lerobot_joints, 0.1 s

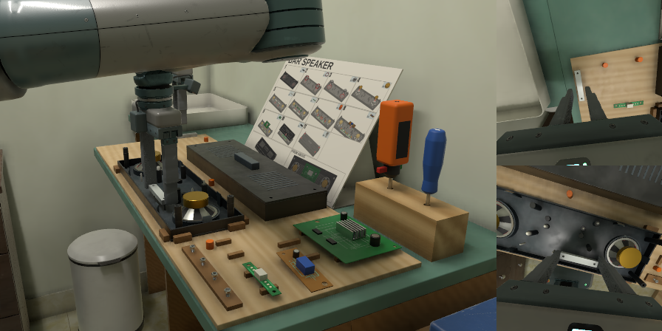R joints 97 27 -102 129 -91 79 102, 438 -75 841, 0 1 -100, -3 -100 -1, 91. L joints 92 44 -93 74 92 -89 20, 712 380 867, 0 0 -100, -16 -99 0, 30. Torso joints 611. Base. Camera 97 -878 1167, 54 78 -31, 82 -57 -1
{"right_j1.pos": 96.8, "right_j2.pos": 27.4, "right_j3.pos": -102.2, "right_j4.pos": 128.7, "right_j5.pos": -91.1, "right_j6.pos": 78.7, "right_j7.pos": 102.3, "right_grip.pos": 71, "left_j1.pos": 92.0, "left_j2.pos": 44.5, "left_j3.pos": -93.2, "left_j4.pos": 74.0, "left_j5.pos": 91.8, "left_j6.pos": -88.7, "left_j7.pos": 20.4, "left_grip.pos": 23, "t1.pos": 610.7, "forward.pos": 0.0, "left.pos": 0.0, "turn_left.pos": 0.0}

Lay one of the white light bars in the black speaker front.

{"right_j1.pos": 95.5, "right_j2.pos": 27.3, "right_j3.pos": -103.0, "right_j4.pos": 128.5, "right_j5.pos": -93.0, "right_j6.pos": 78.3, "right_j7.pos": 102.5, "right_grip.pos": 64, "left_j1.pos": 92.0, "left_j2.pos": 44.5, "left_j3.pos": -93.2, "left_j4.pos": 74.0, "left_j5.pos": 91.8, "left_j6.pos": -88.7, "left_j7.pos": 20.5, "left_grip.pos": 23, "t1.pos": 610.7, "forward.pos": 0.0, "left.pos": 0.0, "turn_left.pos": 0.0}
